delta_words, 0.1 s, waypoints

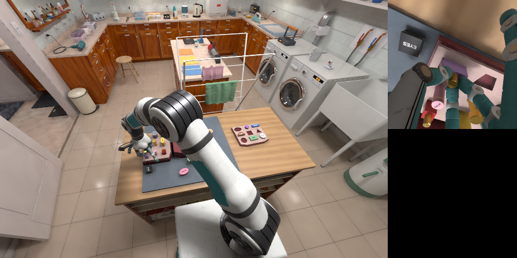R -282 740 464, 0 100 0, 30 0 95, 13, tips 0 -14 147, 90 -29 145, 9 12 147, -8 12 146, -89 -29 145. Base. Camera 839, 0 76 66, 100 0 0

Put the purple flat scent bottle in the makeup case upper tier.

R right 0 open 7t500495499i501499499m503504499r497504499l498500499 B500500500
